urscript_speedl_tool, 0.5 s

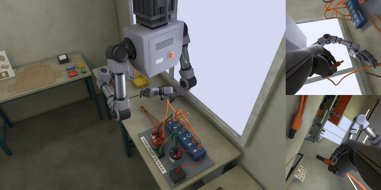R -65 1015 1261, -89 2 45, -44 -28 -86, 9, tips 15 32 124, 21 58 126, 5 55 125, -12 43 55, -28 40 51. L -132 798 1177, 43 47 77, -89 9 44, 8, tips 15 -44 123, 22 -68 125, 5 -67 125, -12 -43 56, -28 -40 50. Base. Camera 1983, -4 64 77, 100 6 0

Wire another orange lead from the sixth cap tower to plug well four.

speedl(in_tool([-0.116, 0.058, 0.076, -0.29, -0.27, 0.12]), a=5) # right
rq_move(255) # right
set_thumb([0.000, 0.000, 0.000]) # right
set_index([0.000, 0.000, 0.000]) # right
set_middle([0.000, 0.000, 0.000]) # right
set_ring([0.000, 0.000, 0.000]) # right
set_little([0.000, 0.000, 0.000]) # right
speedl(in_tool([0.066, -0.029, 0.009, 0.22, -0.15, -0.13]), a=5) # left
rq_move(255) # left
set_thumb([0.000, 0.002, 0.002]) # left
set_index([0.000, -0.002, 0.000]) # left
set_middle([0.000, -0.002, 0.002]) # left
set_ring([0.000, 0.000, 0.000]) # left
set_little([0.000, 0.000, 0.000]) # left
set_base([0.000, 0.000, 0.000])
